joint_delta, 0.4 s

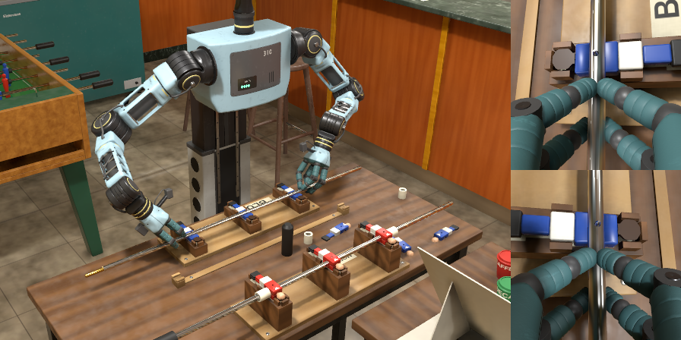R joints -28 52 27 91 94 -86 -23, 337 -439 902, 16 58 -80, 98 0 19, 0, tips 19 -6 131, 19 8 130, -19 8 131, -19 -7 131. L joints 8 44 -46 127 47 -61 52, 335 36 902, 16 -58 -80, -98 -1 -19, 0, tips 19 8 130, 19 -6 130, -19 -7 131, -19 8 132. Torso joints 785. Base. Camera 1655 -1146 1922, -71 52 -48, 59 80 0

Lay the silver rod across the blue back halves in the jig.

R497500502506495504506535t500481500i500518501m500516499r500482499 L502497497501492495503535t500515501i500479500m500483500r500516500 B500500500
